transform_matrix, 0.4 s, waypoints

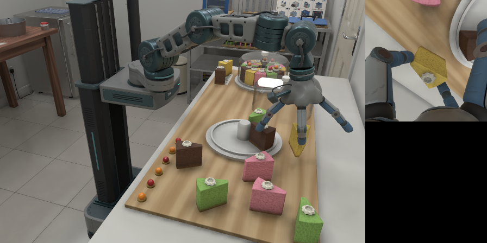R 690 -321 126, 17 2 -98, -2 100 2, 71, tips 0 -44 157, 115 0 145, 0 46 157, -115 0 145. Base. Camera 619 -1132 574, -28 82 -49, 95 33 0
matrix: -0.985 -0.017 0.174 0.690 -0.014 1.000 0.018 -0.321 -0.174 0.016 -0.985 0.126; gripper: 0.071; thumb: 0.000 -0.044 0.157; index: 0.115 0.000 0.145; middle: 0.000 0.046 0.157; ring: -0.115 0.000 0.145
base: 0.000 0.000 0.000

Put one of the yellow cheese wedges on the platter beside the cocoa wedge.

matrix: -0.840 0.531 0.110 0.673 0.527 0.847 -0.065 -0.305 -0.128 0.003 -0.992 0.173; gripper: 0.056; middle: 0.000 0.043 0.157
